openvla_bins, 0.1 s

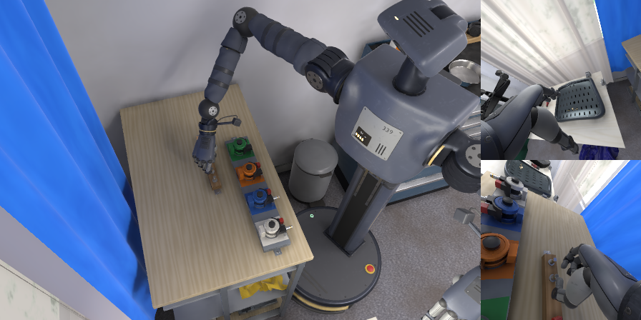R -106 24 1373, 5 58 81, -21 80 -56, 11, tips 18 29 106, 18 65 107, 6 44 74, -10 40 66, -21 39 59. L 405 299 757, 0 57 82, 75 -54 38, 96, tips 15 12 123, 21 -106 124, 4 -106 125, -13 -107 122, -28 -104 102. Base. Camera 1199, 0 -57 -82

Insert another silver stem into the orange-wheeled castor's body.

128 128 129 128 128 128 29 128 128 128 128 128 128 128 128 128 128 128 128 128 128 128 128 128 128 128 128 128 255 128 128 128 128 128 128 128 128 128 128 128 128 128 128 128 128 128 128
